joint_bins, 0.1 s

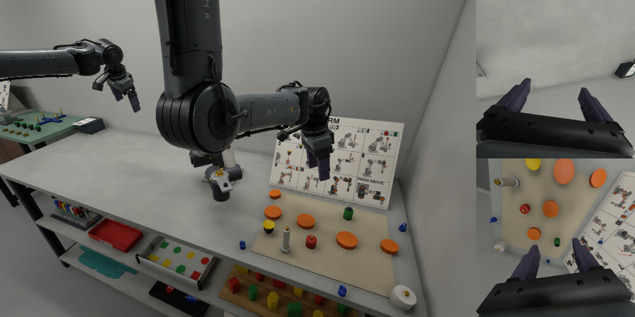R joints -18 4 14 101 10 -78 34, 318 -415 196, 6 -19 -98, 83 55 -6, 64. L joints -27 31 -11 128 14 -83 3, 329 336 323, 30 27 -91, 12 94 32, 94. Torso joints 759. Base. Camera -300 -473 585, 76 40 -51, 44 -90 -5

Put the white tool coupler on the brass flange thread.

128 123 141 122 124 137 126 174 128 128 128 128 128 128 128 255 128 128 128 128
